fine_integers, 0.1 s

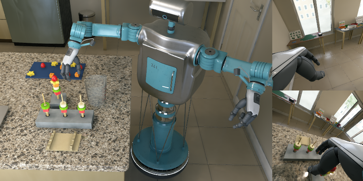R 552 -270 220, 0 14 -99, 100 4 0, 55, tips 16 12 125, 21 82 126, 4 82 125. L 456 509 291, 34 -37 -87, -73 -68 0, 14, tips 15 -27 124, 15 -67 125, 7 -44 74. Base. Camera 1266 604 991, -65 -44 -62, -59 81 4
55185,-27005,21969,-21070,-21890,-1488,5530,1556,1158,12481,2074,8198,12578,398,8179,12538,45640,50891,29052,26100,-11403,6955,1381,1516,-2663,12423,1537,-6704,12519,651,-4383,7448,0,0,0

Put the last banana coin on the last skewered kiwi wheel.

52237,-31747,20869,-21363,-21620,-1508,5558,1564,1170,12484,2070,8220,12579,403,8236,12532,45625,50904,29112,26110,-11403,6957,1437,1497,-2663,12424,1583,-6613,12516,645,-4389,7401,15,3,1
